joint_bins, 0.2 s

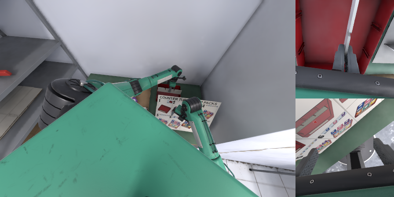R joints 24 5 -53 106 24 -115 60, 424 23 1010, 0 0 -100, 0 -100 0, 110. L joints 41 17 -37 58 41 -94 -39, 655 239 913, -17 -5 -99, -84 -51 17, 3. Torso joints 882. Base. Camera 108 45 1658, 40 34 -85, 64 -77 0

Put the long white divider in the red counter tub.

128 128 128 128 128 128 128 255 125 129 130 130 130 133 126 0 128 128 128 128
